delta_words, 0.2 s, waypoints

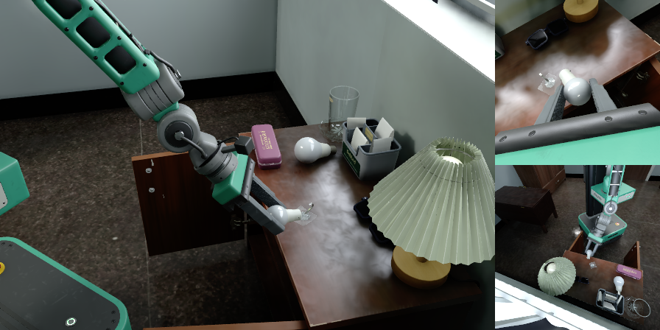R 53 642 700, 67 74 -7, -12 2 -99, 44. Camera 1110, 0 59 80, 100 1 0

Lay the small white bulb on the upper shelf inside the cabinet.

R left 49 down 17 away 2 ccw 7 tipright 5 close 4
